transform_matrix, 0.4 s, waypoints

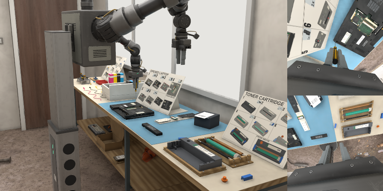R 448 -291 1242, 0 0 -100, 0 -100 0, 30. L 568 453 956, 0 0 -100, -98 -22 0, 14. Base. Camera -498 -1609 1457, 47 85 -24, 88 -48 0
right matrix: 1.000 -0.005 0.002 0.448 -0.005 -1.000 0.000 -0.291 0.002 0.000 -1.000 1.242; gripper: 0.030
left matrix: 0.221 -0.975 0.004 0.568 -0.975 -0.221 -0.002 0.453 0.003 -0.003 -1.000 0.956; gripper: 0.014
base: 0.000 0.000 0.000

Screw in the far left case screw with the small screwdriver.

right matrix: 1.000 -0.005 0.001 0.449 -0.005 -1.000 -0.001 -0.291 0.001 0.001 -1.000 1.242
left matrix: 0.409 -0.912 0.004 0.567 -0.912 -0.409 -0.001 0.454 0.003 -0.003 -1.000 0.958; gripper: 0.000
